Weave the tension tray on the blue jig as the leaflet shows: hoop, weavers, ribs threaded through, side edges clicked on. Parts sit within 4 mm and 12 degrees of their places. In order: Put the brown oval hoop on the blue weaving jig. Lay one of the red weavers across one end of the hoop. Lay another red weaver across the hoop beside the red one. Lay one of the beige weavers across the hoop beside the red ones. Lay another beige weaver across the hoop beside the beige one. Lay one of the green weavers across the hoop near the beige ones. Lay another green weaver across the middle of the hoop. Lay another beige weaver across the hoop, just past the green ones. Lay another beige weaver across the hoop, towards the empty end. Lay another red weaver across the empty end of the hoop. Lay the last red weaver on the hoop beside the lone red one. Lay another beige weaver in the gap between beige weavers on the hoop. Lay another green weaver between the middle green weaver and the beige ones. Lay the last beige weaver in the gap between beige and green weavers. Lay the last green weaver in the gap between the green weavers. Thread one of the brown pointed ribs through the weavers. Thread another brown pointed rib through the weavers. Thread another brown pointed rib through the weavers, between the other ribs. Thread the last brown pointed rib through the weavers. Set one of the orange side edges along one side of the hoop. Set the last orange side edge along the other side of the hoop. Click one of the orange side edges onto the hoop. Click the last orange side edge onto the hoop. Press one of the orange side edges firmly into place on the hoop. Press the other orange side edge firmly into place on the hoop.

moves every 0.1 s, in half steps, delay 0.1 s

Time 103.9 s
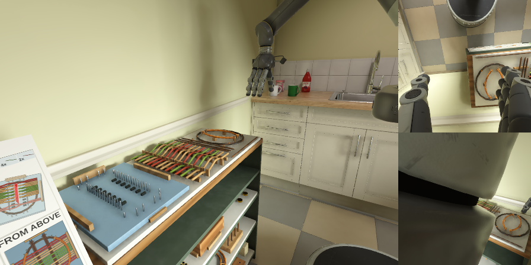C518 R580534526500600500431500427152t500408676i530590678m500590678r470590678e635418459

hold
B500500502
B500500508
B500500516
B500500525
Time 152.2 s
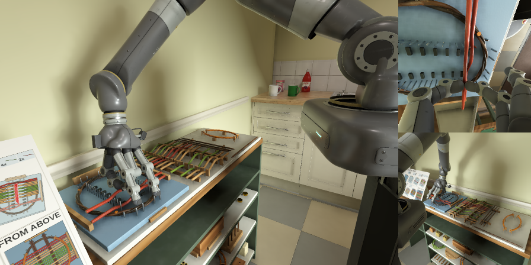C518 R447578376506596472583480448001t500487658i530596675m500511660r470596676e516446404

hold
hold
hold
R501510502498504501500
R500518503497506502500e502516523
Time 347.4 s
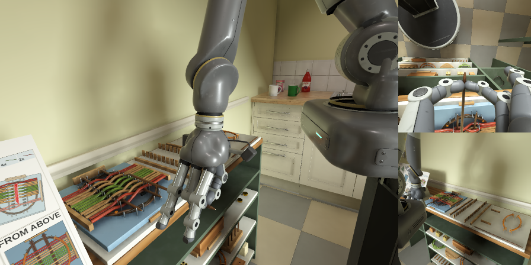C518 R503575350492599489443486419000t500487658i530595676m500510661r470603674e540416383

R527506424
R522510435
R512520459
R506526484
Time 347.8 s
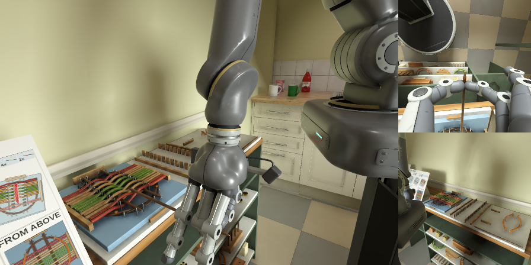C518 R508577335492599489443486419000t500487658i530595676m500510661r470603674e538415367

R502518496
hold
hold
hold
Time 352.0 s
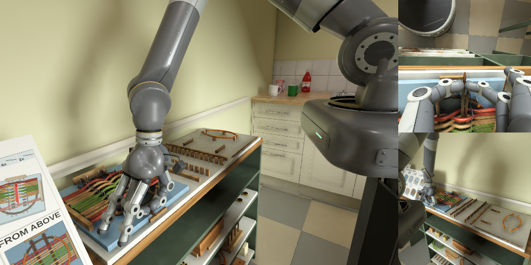C518 R468585362492599489443486419000t500487658i530595676m500510661r470603674e522435398

Ri500518490r500512492
Ri500520488r500508494
Ri500518488r500513490
Ri500513491r500508494
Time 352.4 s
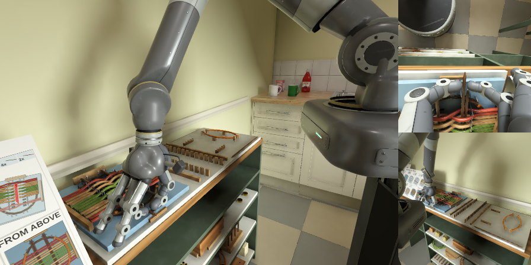C518 R468585362492599489443486419010t500483658i530610668m500516661r470611668e522435398

R502494499i500509493r500510491
R507486495502502499500r500507494
R518484487505504497500
R531492475508510494500i500502499
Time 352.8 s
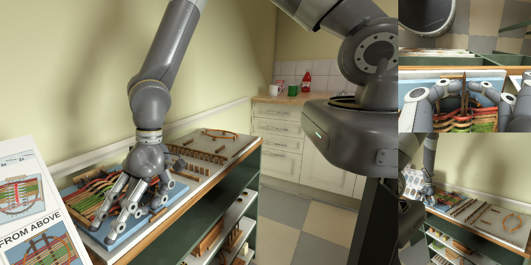C518 R468584362492599489443487419010t500482658i530623658m500516661r470622659e523434397

R540500474510512493500m500499500
R542506477510512493500
R539512492507508493500
R530520508
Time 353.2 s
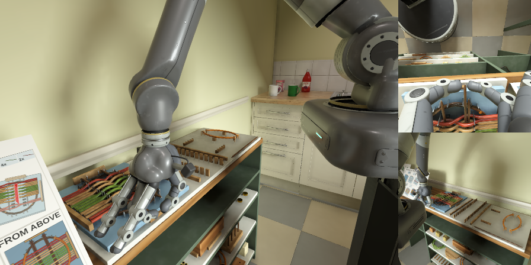C518 R475583357496600495437493423010t500482658i530625657m500516661r470625657e523430387

R516520518
R497512520
R483506517
R477502516
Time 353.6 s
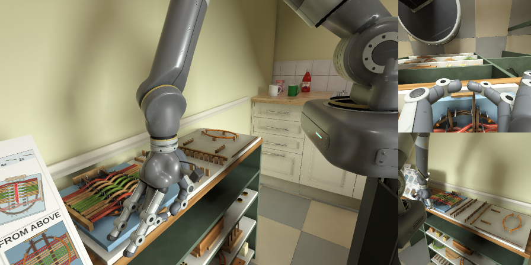C518 R480587360498600497435497424009t500482658i530624658m500515661r470625657e521431386

R477500516
R477498516
R477500516
R477500516
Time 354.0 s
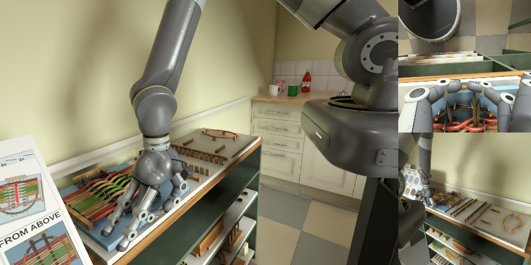C518 R475587363498600497435497424009t500482658i530624658m500515661r470625657e520433390

R479500515
R484500512
R490500507
hold
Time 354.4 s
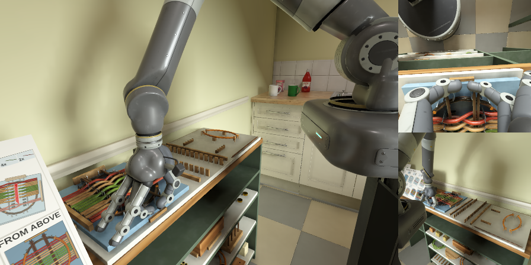C518 R470587366498600497435497424009t500482658i530624658m500515661r470625657e519435393

R502498499
R508496494
R508496494
R505498497
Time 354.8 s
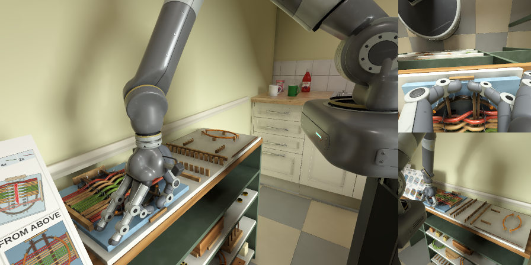C518 R470587366498600497435497424009t500482658i530624658m500515661r470625657e520435392

hold
hold
R500486500
R500472500
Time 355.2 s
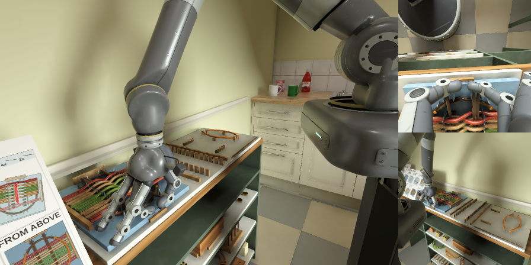C518 R471587366498600497435497424009t500482658i530624658m500515661r470625657e520434392

R501456502
R503446505500504500500
R517448527500512500500
R537458552500524500500e556462524
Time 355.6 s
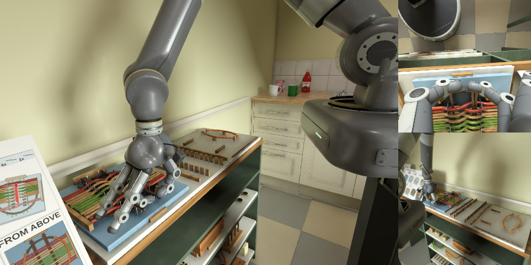C518 R471579366498600497435497424009t500482658i530624658m500515661r470625657e526429392

R549476571498532501500e556468526
R554492579498536501500e551474523
R558500584500538500500
R559500586500538500500
